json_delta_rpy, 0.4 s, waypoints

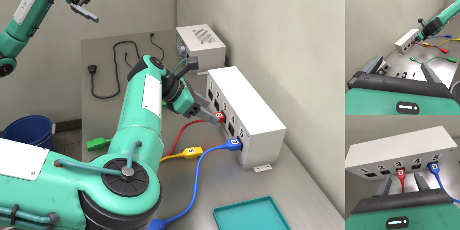R 722 -76 89, 75 -13 -64, -16 -99 1, 65. L 555 300 281, 61 -71 -35, -78 -45 -44, 110. Camera 412 -621 581, 27 73 -63, 93 -37 -2

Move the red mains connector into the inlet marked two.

{"right": {"position": {"x": 24.8, "y": 1.8, "z": -29.8}, "rotation": {"roll": -0.1, "pitch": -0.6, "yaw": 0.6}, "grip": 0.42}, "left": {"position": {"x": 0.2, "y": -0.1, "z": 0.0}, "rotation": {"roll": 0.0, "pitch": -0.1, "yaw": 0.0}}}
